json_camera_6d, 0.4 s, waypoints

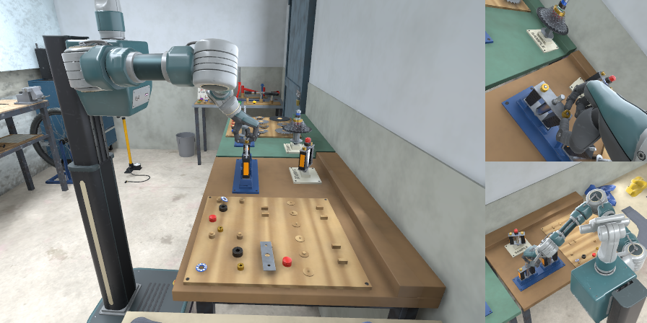R 16 -66 1040, -1 93 37, 95 -11 30, 7, tips 17 31 106, 20 61 108, 6 44 65, -9 40 59, -21 39 53. Base. Camera 440, 1 -92 -38
{"arm": {"position": [0.016, -0.066, 1.040], "rotation": [-0.317, -0.354, 0.880, 0.948, -0.112, 0.297], "gripper": 0.007, "thumb": [0.017, 0.031, 0.106], "index": [0.020, 0.061, 0.108], "middle": [0.006, 0.044, 0.065], "ring": [-0.009, 0.040, 0.059], "little": [-0.021, 0.039, 0.053]}, "base": [0.000, 0.000, 0.000]}

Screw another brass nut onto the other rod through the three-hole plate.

{"arm": {"position": [0.018, -0.068, 1.041], "rotation": [-0.809, -0.227, 0.542, 0.587, -0.309, 0.748], "gripper": 0.006, "thumb": [0.017, 0.031, 0.106], "index": [0.019, 0.063, 0.108], "middle": [0.006, 0.044, 0.073], "ring": [-0.009, 0.039, 0.063], "little": [-0.021, 0.039, 0.058]}, "base": [0.000, 0.000, 0.000]}
